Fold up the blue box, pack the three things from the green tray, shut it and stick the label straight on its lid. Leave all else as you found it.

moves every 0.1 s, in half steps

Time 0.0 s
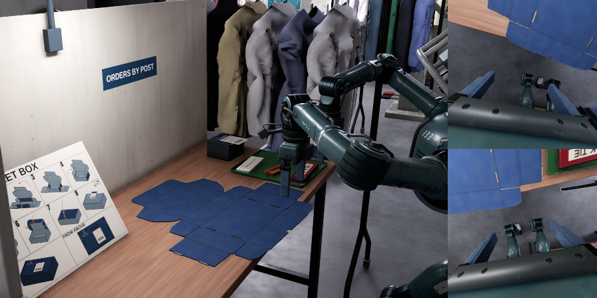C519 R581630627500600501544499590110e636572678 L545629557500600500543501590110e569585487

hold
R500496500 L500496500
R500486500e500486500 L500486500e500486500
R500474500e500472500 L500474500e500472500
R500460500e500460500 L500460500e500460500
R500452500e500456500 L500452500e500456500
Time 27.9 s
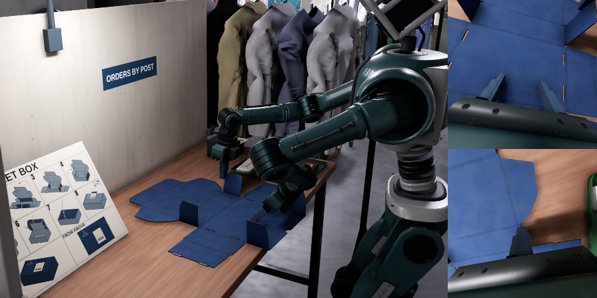C519 R500661655488599507554500584000e576608680 L527676606444575535553501585070e527598530

R579460450509500513500
R593482443509500513500
R594512438509500511500
R587532445509500511500
R555532464
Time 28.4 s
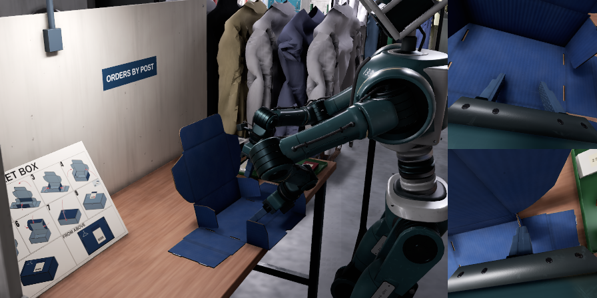C519 R521657642474595516554500584000e586616687 L527676606443575535553501585070e527598529

R521520488
hold
R500506500
L500524498
L490496485499500494500
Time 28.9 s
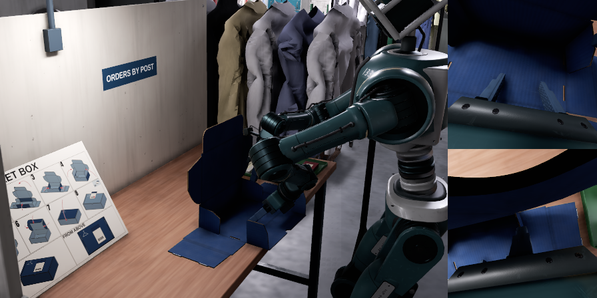C519 R524659640474595517554500584000e587617687 L527676606444575535554501584070e527598529

R500506500500498500500 L479464466500500496460e494460456
L458452440502500502460e497444426
R500506502500500500500 L446462419504502504460e511444404
L441478407505500506468e532466380
L440478405505500508500e548476379
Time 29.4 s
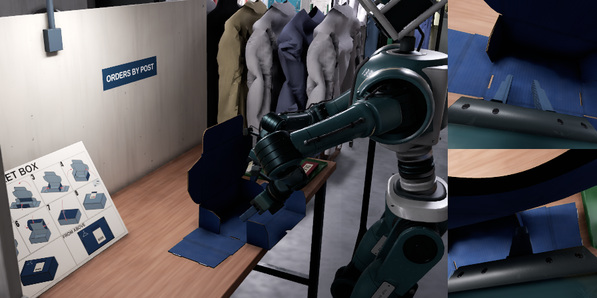C519 R524659640473595516554500584000e587617687 L516667588442573537553500585036e529587509

L445480409507500509500e554476392
L453484416509500511500e553474408
L487500433518498514500
L523516449524498520500
L548526461530496523500
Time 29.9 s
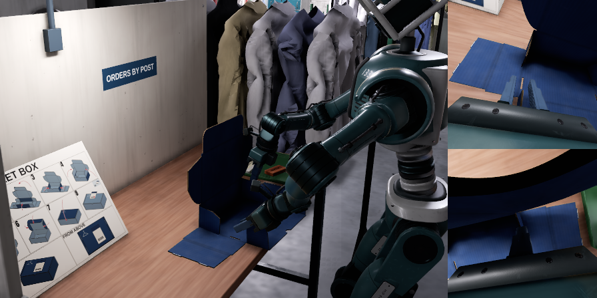C519 R524659640473595516554500584000e587617687 L513666569433559546553495584026e544586487

L549522467530496523500
L532512481520500516500
L512504495509502507500
L500500502502500502500
L500502502500500500474
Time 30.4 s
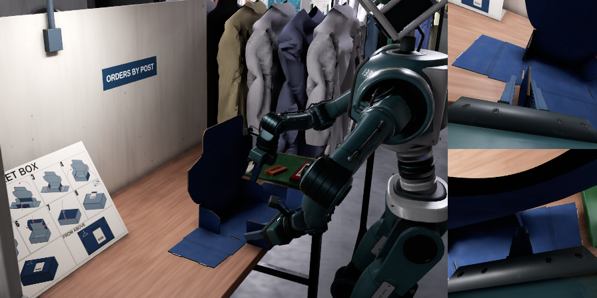C519 R524659640473595516554500584000e587617687 L518669566428546552553490584025e551593483

hold
hold
hold
hold
hold
L498500500498500498500
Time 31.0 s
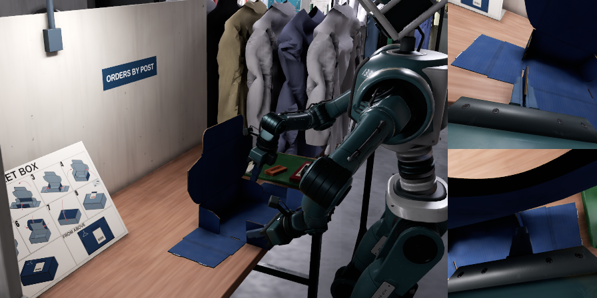C519 R524659640473595516554500584000e587617687 L518669566428546552554490584002e551593483

L494500503491500487500
L490500505483500474500e484470504
L490500505479500468500e477462508
L491500507479500466500
L493502507479500466500e477472514
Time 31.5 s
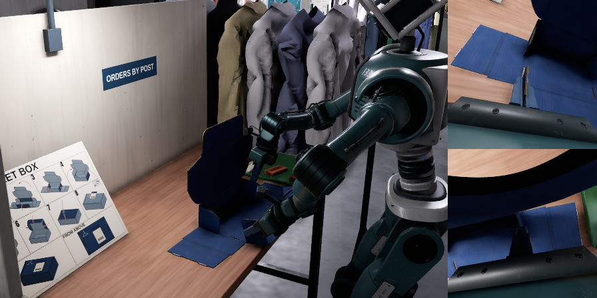C519 R524659640473595516554500584000e587617687 L516668567440567544551491585002e547586484

L493504507479500466500e472470519
L493504507478500464500e467472529
L493506507478500464500e467476531
L493506507478500464500e464472538
L493508507478500464500e460472546
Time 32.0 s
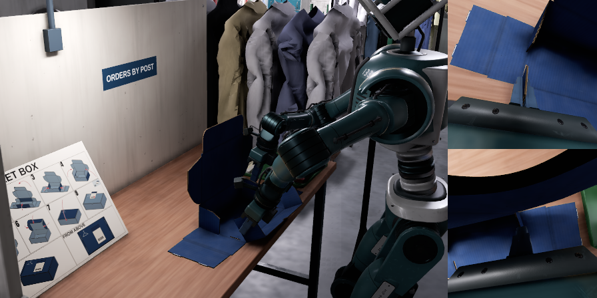C519 R524659640473595516554500584000e587617687 L514669569463588529548492587002e539579491

R498506502 L492510505478500464500e464480546
L494510505478500464500e469492547
L494512505478500464500
L494512505478502464500
L494514505479502466500
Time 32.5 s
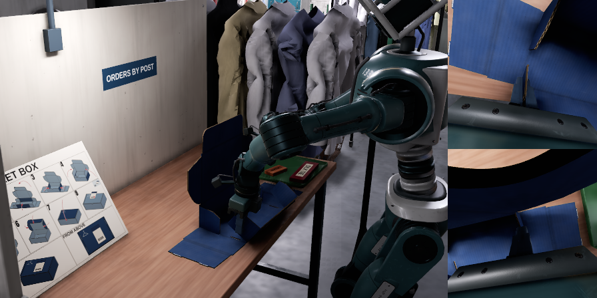C519 R524658640473595516554500584000e587617687 L511670570492599511546494589002e530575503

L494514505479500466500
L496516504479500466500
L496516504479500466500
L496516502479500466500
L494518503479500466500
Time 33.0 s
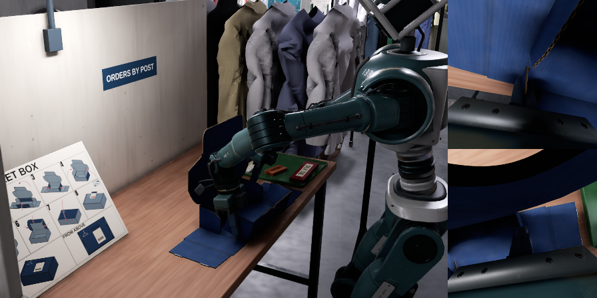C519 R524658640474595516554500584000e587617687 L510672572522597491545498589002e524578519

L496518502481500466500
L496516502481500470500
L498512502488500481500
hold
hold
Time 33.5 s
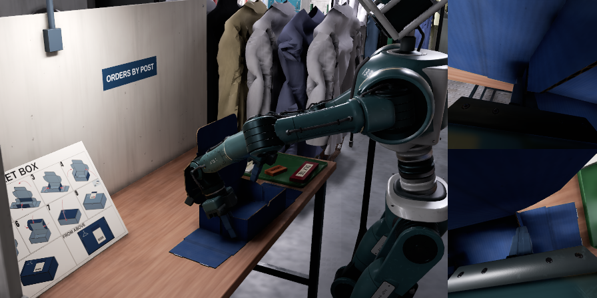C519 R524658640473595516554500584000e587617687 L509674572542588478545501589002e523585533

hold
L500510500502500500508
L500512500
L500516500
R502506504 L500520500
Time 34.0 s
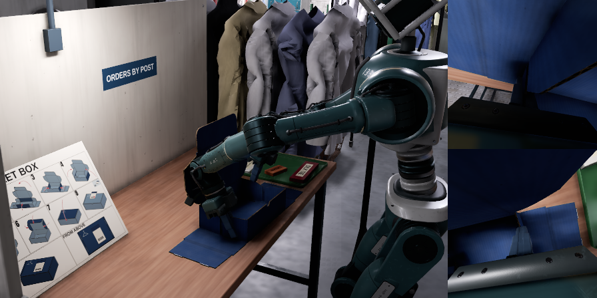C519 R524658640473595517554501584000e587617687 L509674572542588478545501589002e523585534

R522490520494500499500
R542478538488498499500
R554484555478496500500e576488579
R558506563468494501500 L504516500500498498508
R559518566462494502500
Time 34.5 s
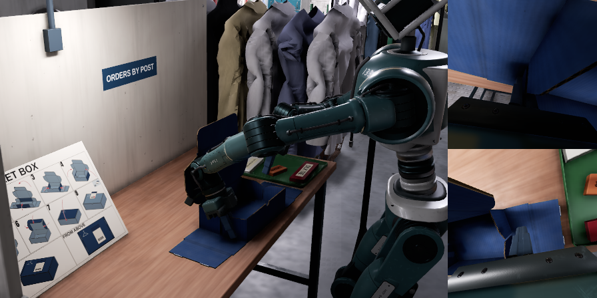C519 R536657652472596498551517584000e603615702 L509675572540589479545500589003e523585533

R561522564462494502500
R560520562462496500500 L504514498
R560520562462494500500
R559520564462494502500
R554518561466496501500
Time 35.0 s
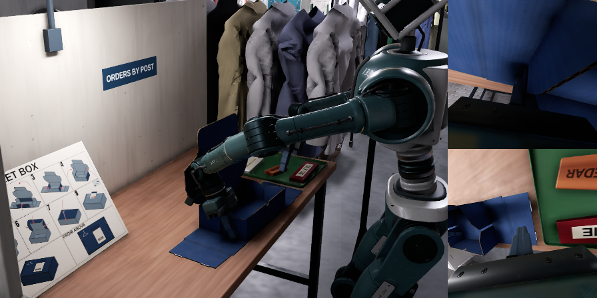C519 R552661669471589465546545576000e634604717 L509675572540589480545500589003e523585533

R534510539478498502500
R510504515
hold
R498502498500500498500
R500504500 L504514498500500496490
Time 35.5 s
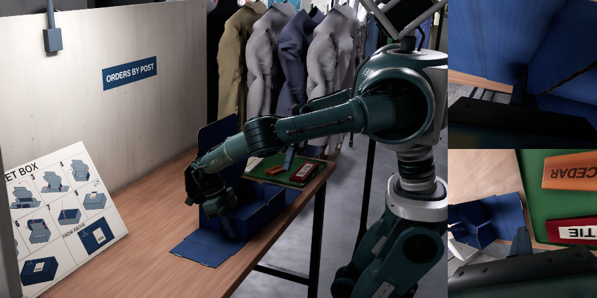C519 R555662673470587460545550574000e640599719 L509675572540589480545500589003e523585533

R498522502 L504512498503500494500
R496540504 L504510498507500491500
R496548502 L504508496509500489500
R494544499 L504506496509500489500
R484530479 L504504496505500491500
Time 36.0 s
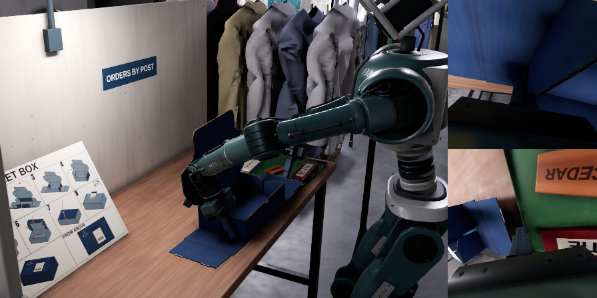C519 R554672673471587460546550574000e639604717 L509675572544589487545491589002e524586530

R476508464
R476470464 L504506498
R479438470
R476422464 L504506498494500499500e497498514
R467422447500500500540 L506506499490500499500
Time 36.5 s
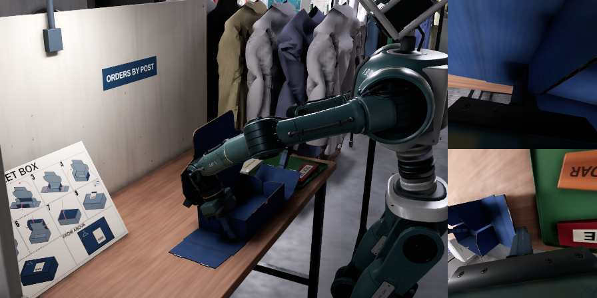C519 R548660663471587460546550574000e634606716 L508675572543589484545494589002e523586530

R457434434504500500540e432516487 L506506499488498501500
R452448426508500497540 L506506499488498501500
R452466424518502496540
R454478426526504499540
R459490436532508503540
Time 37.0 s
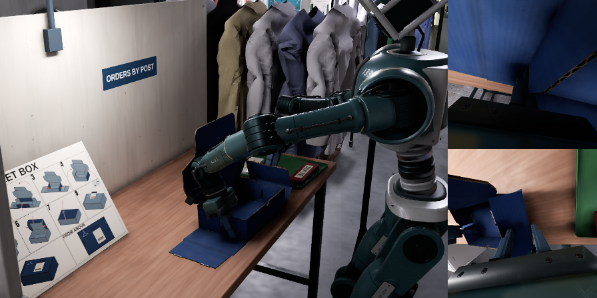C519 R537650645472592473548538579042e612612709 L508675572539590480545500589002e523584532

R467498447535508505540
R474506462537508506500
R481514474537506506500
R486520481537504506500
R488522483537504506500
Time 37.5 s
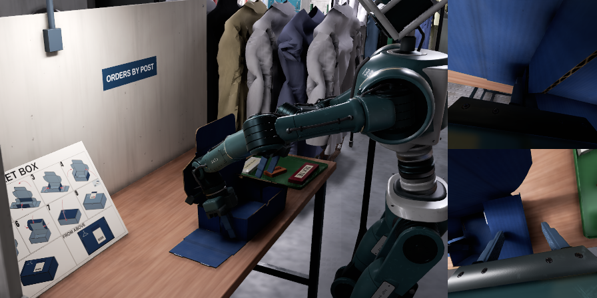C519 R532652637466594506552513584077e594615695 L509675572538590480545501589002e523584532

R488522481535502507500
R486524479531502505500
R483524476519500504500
R481524474506500501489
R488532483e492504485
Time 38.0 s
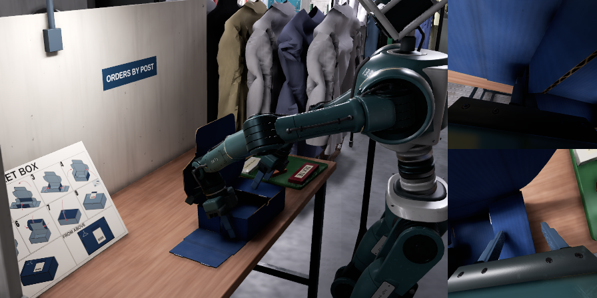C519 R528658631462590523553500585071e586618684 L509675573539590480545500589002e523584532

R495542494500498498475 L504506496497500492500
R498546502502498500500
R498546504504500502488
R495542509513500505500
R491534513521500508460
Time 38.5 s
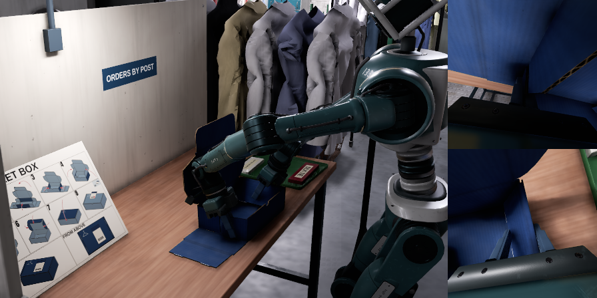C519 R528669632460587528552496585042e586620682 L508675573539590480545501589002e523584532

R493520515519500506460
R499512510510500501462
R503510510508500497500
R503512512511502493500
R505512512
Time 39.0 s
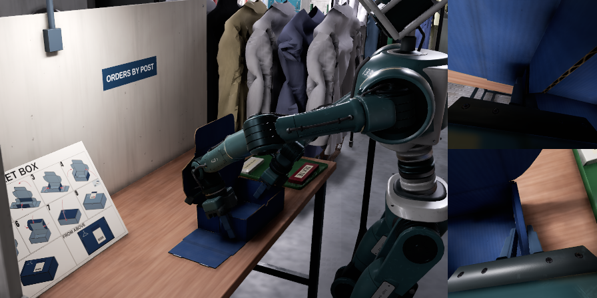C519 R528669634456584532551494586020e587620682 L508675572538590480545501589002e523584532

R505512512511504491500
R505512510504504496500
R503512506496504500500
R503512508492504503500
R505514510492504503497
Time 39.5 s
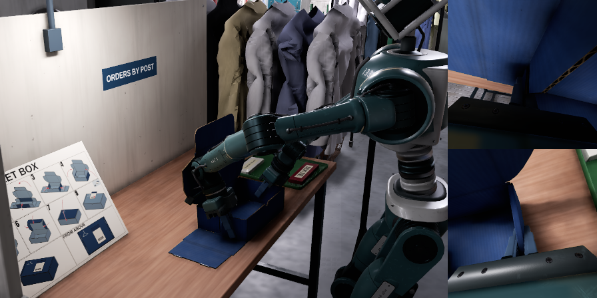C519 R528669635453584526551502586009e590621686 L508675572538590480545501589002e523584532

R505524508496504500500
R505536508500502498500e504504498
R505548506502502496508
R505556506502502496500
R501536508
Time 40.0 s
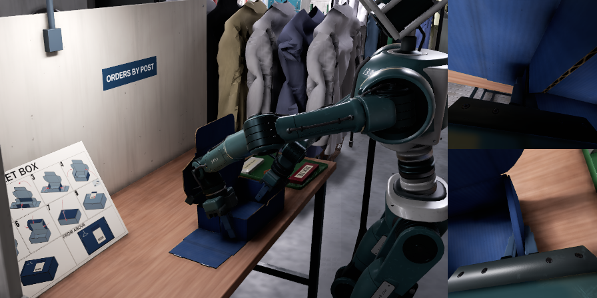C519 R529673635455585526551501586010e591621686 L508675572538590480545501589002e523584532

R501532508
hold
R499530508504502502500
L498502500500500500500
hold
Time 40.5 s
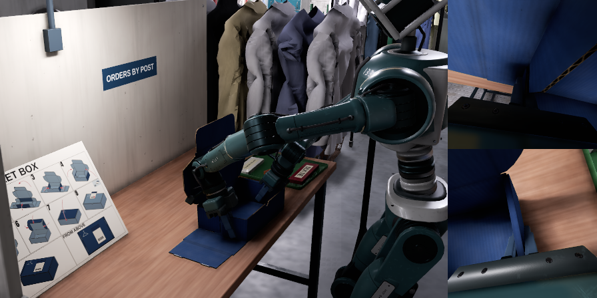C519 R529673635455585526552501586010e591621685 L508675572538590480546501589002e523584532

hold
hold
R501516508504502502490 L496502500500500498528
R501504508 L498498500
R501502508 L500470502505502506500
L504438502512506517500
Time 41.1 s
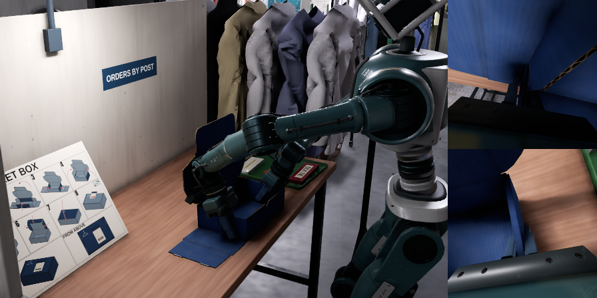C519 R529673635455585527552500585009e591621685 L508673572537591481546500589022e523582530

L500416504517510528500
L496418502519510532500e509426431
L485432495523506530500
L474450480526504523500
L462474464532500517500
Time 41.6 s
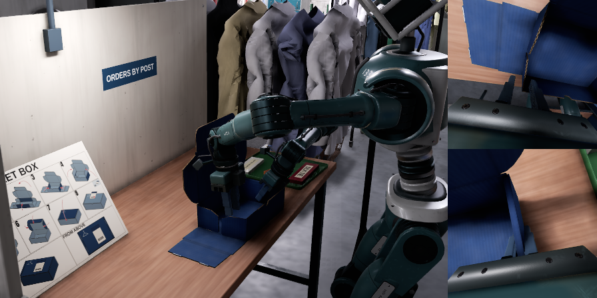C519 R529673635455585527552500585009e591622686 L506654571511599497552497585030e526567511

L451494453535498513470
L446510447537494510500
L442516443539492510500
L440522442537490510500
L438524442537490510500
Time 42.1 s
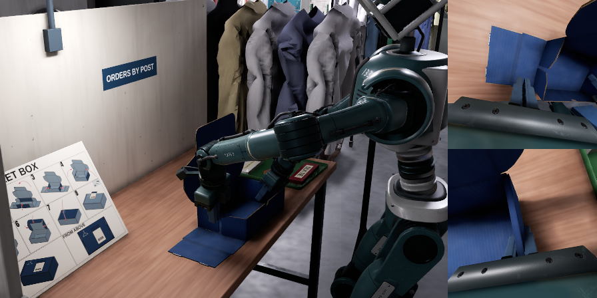C519 R529673635455585527552500585009e591621686 L492656558500595530549474583000e538573491

L440524444537490510500e531526467
L440524442537490512500
L438524442537490512500
L442524443535490511500
L462514466523494508500
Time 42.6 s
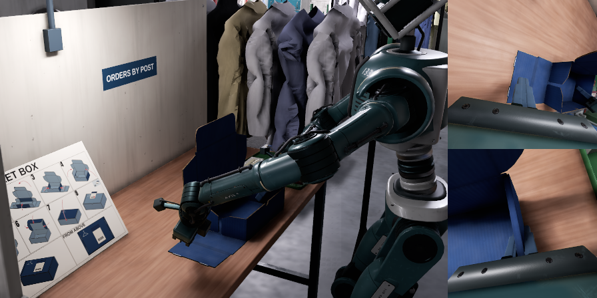C519 R529673635455585527552500585009e591621686 L477662542488580558545452575000e544582485

hold
L498500504500500502500
hold
hold
L500500500
hold
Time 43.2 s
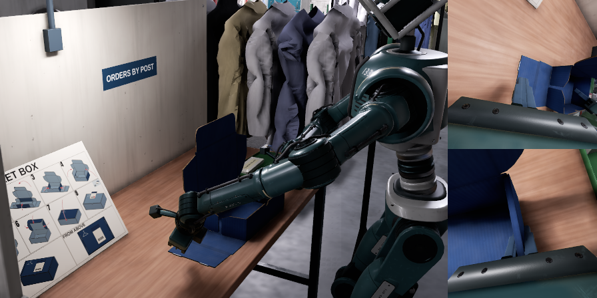C519 R529673635455585527552500585009e591621686 L475663541486578561546450574000e545583485

R498502502500500502500 L500512500
R500502502495500507500 L500534500
R500500502491500509500 L500550500
R500502504489500509500 L500554500500498500500
R500502502493500507500 L507542513
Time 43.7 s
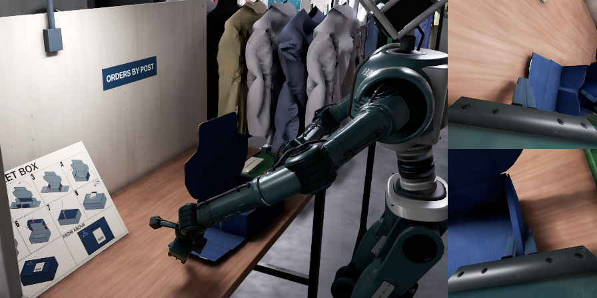C519 R529673636452585522552507585009e594621688 L475671541486578561545450574000e544588488

L519524530
L524490538e501482492
L521452530e502460482
R498502500502500502500 L519424532
R498502498506500499500 L529420547
